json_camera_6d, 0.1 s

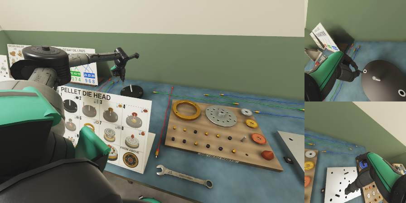R 637 -2 309, 3 75 66, 74 -46 49, 96, tips 15 -12 123, 21 106 124, 4 106 125, -13 107 122, -28 104 102. L -210 -155 793, 1 76 66, 60 52 -61, 0, tips 16 -38 124, 16 -57 125, 7 -45 63, -10 -43 56, -22 -42 51. Base. Head 38 39. Camera 518, -3 -76 -65
{"right": {"position": [0.637, -0.002, 0.309], "rotation": [-0.673, -0.470, 0.571, 0.739, -0.463, 0.490], "gripper": 0.096, "thumb": [0.015, -0.012, 0.123], "index": [0.021, 0.106, 0.124], "middle": [0.004, 0.106, 0.125], "ring": [-0.013, 0.107, 0.122], "little": [-0.028, 0.104, 0.102]}, "left": {"position": [-0.210, -0.155, 0.793], "rotation": [0.803, -0.396, 0.445, 0.595, 0.523, -0.610], "gripper": 0.000, "thumb": [0.016, -0.038, 0.124], "index": [0.016, -0.057, 0.125], "middle": [0.007, -0.045, 0.063], "ring": [-0.010, -0.043, 0.056], "little": [-0.022, -0.042, 0.051]}, "base": [0.000, 0.000, 0.000], "head": [0.665, 0.675]}

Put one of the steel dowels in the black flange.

{"right": {"position": [0.638, -0.002, 0.309], "rotation": [-0.673, -0.469, 0.571, 0.738, -0.462, 0.491], "gripper": 0.096, "thumb": [0.015, -0.012, 0.123], "index": [0.021, 0.106, 0.124], "middle": [0.004, 0.106, 0.125], "ring": [-0.013, 0.107, 0.122], "little": [-0.028, 0.104, 0.102]}, "left": {"position": [-0.222, -0.143, 0.818], "rotation": [0.792, -0.410, 0.452, 0.610, 0.519, -0.599], "gripper": 0.000, "thumb": [0.016, -0.044, 0.122], "index": [0.017, -0.050, 0.123], "middle": [0.006, -0.045, 0.063], "ring": [-0.010, -0.043, 0.056], "little": [-0.021, -0.041, 0.051]}, "base": [0.000, 0.000, 0.000], "head": [0.664, 0.676]}
